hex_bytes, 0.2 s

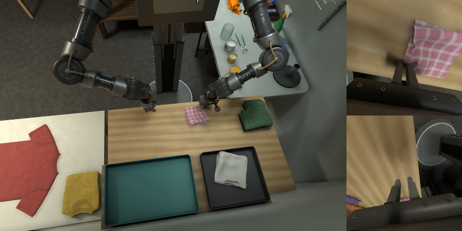R -65 944 437, 24 97 3, -12 0 99, 19. L 243 1017 484, -6 100 -1, -98 -6 -18, 11. Base. Camera 1831, 4 92 38, 100 -5 0

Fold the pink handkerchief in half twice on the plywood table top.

800800800800800800D2F8028078027BA7F17FFEDE800800800
